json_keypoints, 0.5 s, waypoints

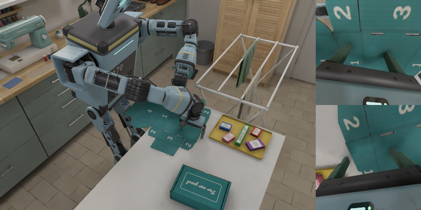R 537 -53 14, -2 0 -100, -100 0 2, 110. L 390 63 16, -3 -17 -99, 98 -21 0, 91. Base. Camera 841 -916 998, -38 65 -66, 88 48 -4
{"right": {"points": [540.4, -53.6, 133.5, 602.3, -53.4, 12.0, 472.6, -53.4, 15.2]}, "left": {"points": [393.8, 83.0, 134.4, 443.8, 51.3, 16.2, 335.5, 74.3, 16.1]}, "base": [0.0, 0.0, 0.000]}

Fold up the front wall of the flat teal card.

{"right": {"points": [526.4, -55.1, 132.6, 586.6, -54.5, 10.1, 456.7, -54.7, 15.3]}, "left": {"points": [393.7, 82.4, 122.2, 443.5, 50.4, 4.1, 335.2, 73.2, 4.1]}, "base": [-0.3, 0.0, 0.000]}
